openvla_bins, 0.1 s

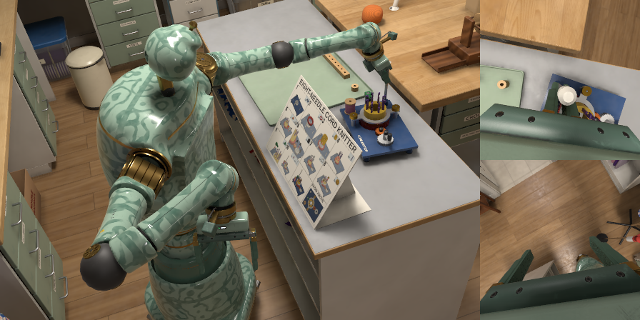R -26 239 1164, 11 95 31, -99 9 7, 110. L 514 -288 1818, 49 56 67, 25 64 -73, 9. Base. Camera 1241, -12 -73 -68

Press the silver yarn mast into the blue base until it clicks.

128 128 128 128 128 128 255 128 128 128 128 128 128 0 128 128 128
